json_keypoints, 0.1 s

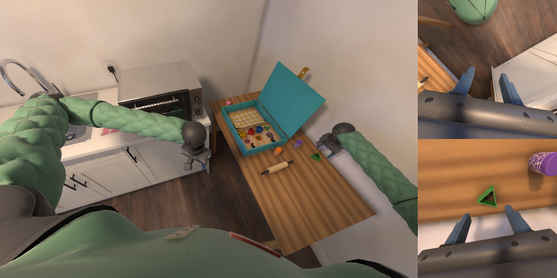R 748 -574 87, 10 -14 -98, 83 56 0, 68. L 442 119 263, 0 0 -100, 30 95 0, 50. Base. Camera 136 11 872, 59 11 -80, 18 -98 0
{"right": {"points": [735.9, -557.4, 205.1, 710.9, -599.0, 86.8, 784.4, -549.9, 87.0]}, "left": {"points": [441.6, 119.7, 382.9, 452.0, 152.9, 262.9, 431.3, 86.0, 263.0]}, "base": [0.0, 0.0, 0.000]}

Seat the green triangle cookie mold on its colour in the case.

{"right": {"points": [734.7, -557.5, 172.3, 709.7, -599.1, 54.0, 783.2, -550.1, 54.2]}, "left": {"points": [441.9, 119.7, 382.9, 452.2, 152.8, 262.8, 431.5, 86.0, 263.0]}, "base": [-0.1, 0.0, 0.000]}
